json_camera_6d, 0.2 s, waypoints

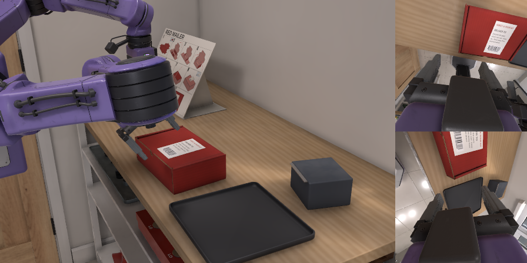R -95 19 1063, 50 67 55, 72 -67 16, 94. L -156 -124 1277, 4 92 39, 48 32 -82, 94. Base. Camera 596, -3 -92 -39
{"right": {"position": [-0.095, 0.019, 1.063], "rotation": [-0.474, -0.315, 0.822, 0.723, -0.672, 0.160], "gripper": 0.094}, "left": {"position": [-0.156, -0.124, 1.277], "rotation": [0.879, -0.212, 0.427, 0.475, 0.324, -0.818], "gripper": 0.094}, "base": [0.000, 0.000, 0.000]}

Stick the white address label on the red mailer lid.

{"done": true}
